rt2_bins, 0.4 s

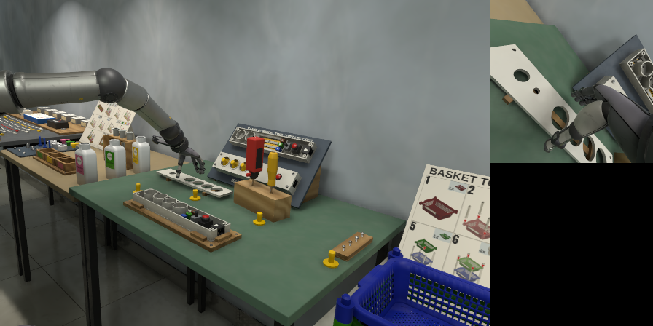R 665 -198 45, 0 0 -100, 100 1 0, 81, tips 13 -10 103, 18 89 104, 3 89 105, -10 90 102. Base. Camera -147 -1194 433, 72 64 -26, 67 -74 5

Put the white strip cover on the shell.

0 128 128 115 128 128 128 29 128 132 128 128 124 128 128 122 128 128 121 128 128 128 128
